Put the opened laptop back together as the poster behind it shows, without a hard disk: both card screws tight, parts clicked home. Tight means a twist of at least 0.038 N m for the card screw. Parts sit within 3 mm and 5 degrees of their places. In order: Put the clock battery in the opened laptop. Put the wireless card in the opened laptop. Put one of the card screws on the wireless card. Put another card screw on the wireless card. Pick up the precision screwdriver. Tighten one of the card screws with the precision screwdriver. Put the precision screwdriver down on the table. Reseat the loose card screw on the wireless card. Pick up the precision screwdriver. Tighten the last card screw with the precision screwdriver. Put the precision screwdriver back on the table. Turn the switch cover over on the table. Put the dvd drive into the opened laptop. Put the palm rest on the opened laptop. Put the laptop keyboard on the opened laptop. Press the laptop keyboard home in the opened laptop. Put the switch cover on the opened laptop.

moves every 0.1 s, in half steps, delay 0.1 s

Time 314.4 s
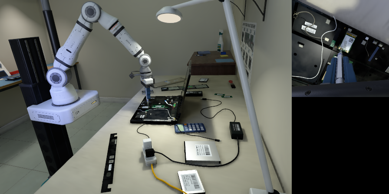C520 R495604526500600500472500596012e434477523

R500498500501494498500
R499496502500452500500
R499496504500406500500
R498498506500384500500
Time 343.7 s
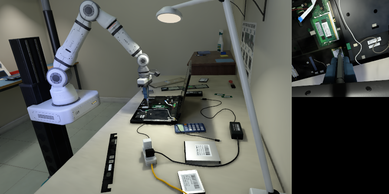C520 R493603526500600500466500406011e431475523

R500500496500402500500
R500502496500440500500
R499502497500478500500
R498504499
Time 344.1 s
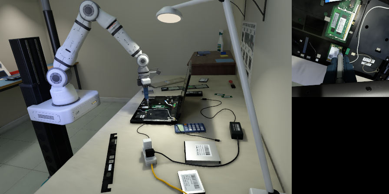C520 R492604525501600500521500402011e431475522

R500506500
R500506500
R499504502
hold
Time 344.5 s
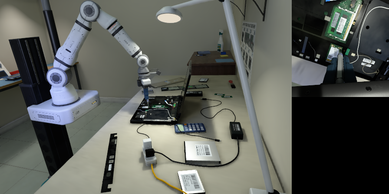C520 R492605525500600500522500402012e432476522

hold
R498500499
R498496499
hold
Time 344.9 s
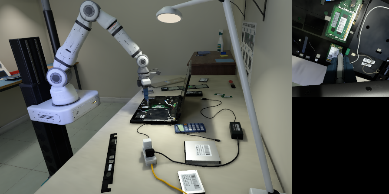C520 R492605525501600500522500402012e432475522

hold
R500504500
R500506500
R498508499
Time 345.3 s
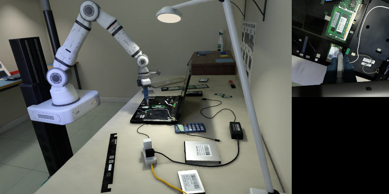C520 R492605525500600500522500402011e432475522

R498510499
R498516499
R498518499499502502500
R497520501499514502500
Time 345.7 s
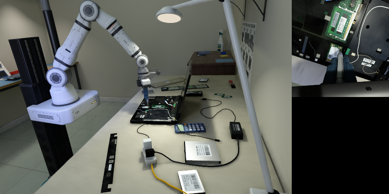C520 R492605525501600500521500402011e432475522

R497520501499530502500
R499520502499538502500
R499520502499538502500
R499520502501534503500
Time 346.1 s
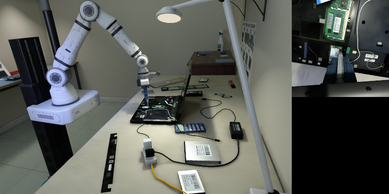C520 R492605526501600500498500400012e432476523

R497520501501530503500
R497520501501526503500
R497520501499522502500
R497520501499516502500
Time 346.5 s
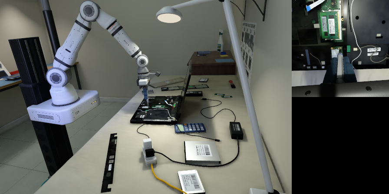C520 R492605526501600500481500402012e432476523

R497520501501512503500
R497520501501512503500
R497520501501510503500
hold
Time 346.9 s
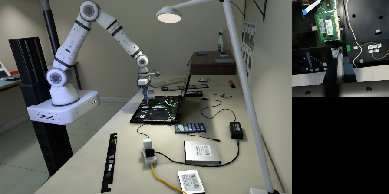C520 R492605526501600500472500404012e432476523

hold
R497520501501526503500
R499520502501548503500
R499520502501552503500
